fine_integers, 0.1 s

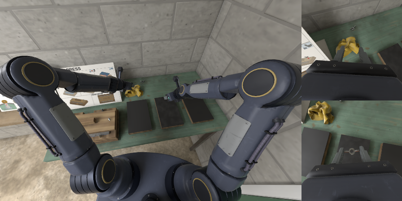R 533 -78 136, 49 31 -81, 52 -85 0, 48. L 595 202 162, 70 -19 -69, -24 -97 3, 44. Base. Camera 47 7 719, 60 5 -80, 8 -100 0
53277,-7803,13553,-27328,-7736,-8770,4824,59454,20192,16167,27623,-3246,11770,4383,0,0,0

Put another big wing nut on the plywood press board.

53300,-7785,13558,-27326,-7739,-8769,3827,63415,18381,14331,28044,-1066,11884,6911,2,3,2
